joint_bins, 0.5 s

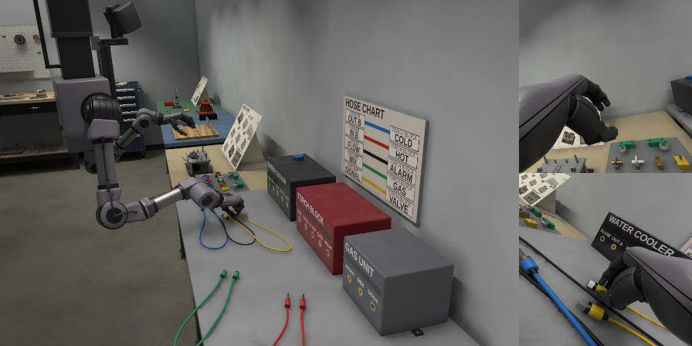R joints -12 18 114 36 -41 -12, 481 -276 19, 36 23 -90, 89 21 41, 8, tips 15 36 124, 22 60 125, 5 60 126, -11 40 66, -27 37 60. L joints -5 22 140 18 -55 30, 491 260 259, 58 -35 -73, -81 -12 -58, 41, tips 15 -19 124, 23 -75 125, 5 -74 125, -13 -75 122, -34 -75 109. Torso joints 505. Base. Camera -158 -1752 726, 43 84 -32, 88 -47 -3

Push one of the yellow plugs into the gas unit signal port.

170 111 114 96 34 146 30 128 127 129 128 127 128 128 128 128 128 128 128 128 128 128 128 128 128 128 128 128 109 128 128 128 128 128 128 128 128 128 128 128 128 128 128 128 128 128 128 128
